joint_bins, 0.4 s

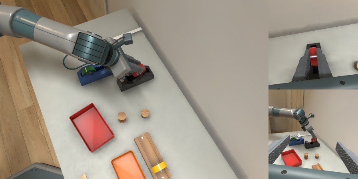R joints 21 27 11 144 -100 79 -3, 494 -148 328, 53 83 -18, 84 -54 -2, 128. L joints 67 41 -71 101 -136 73 54, 764 222 107, 60 -5 -80, -8 -100 0, 18. Torso joints 695. Camera 534 -90 760, 24 34 -91, 86 -51 4

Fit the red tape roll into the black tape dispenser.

128 128 128 128 128 128 128 255 127 125 128 121 127 125 125 1 128
